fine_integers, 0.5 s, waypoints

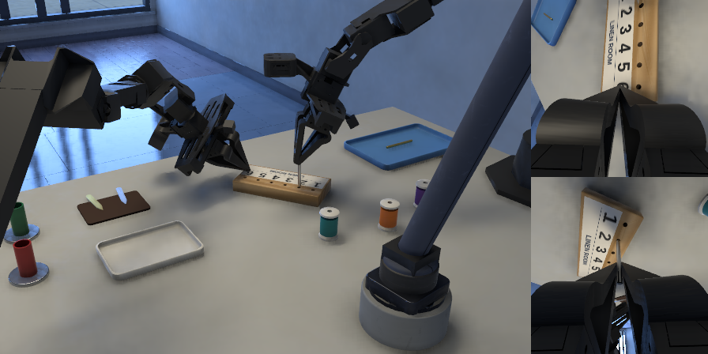R 303 -105 75, 24 35 -91, -80 61 2, 4. L 403 -71 31, -24 -61 -75, -42 77 -49, 0. Camera -310 451 445, 70 -56 -44, -63 -78 -1
30270,-10535,7497,-12136,24627,2979,376,40276,-7091,3059,4695,-26005,8418,0

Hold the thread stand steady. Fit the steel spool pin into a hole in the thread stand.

30271,-10552,8664,-12168,24643,2893,0,40241,-7038,3092,4680,-26030,8430,0
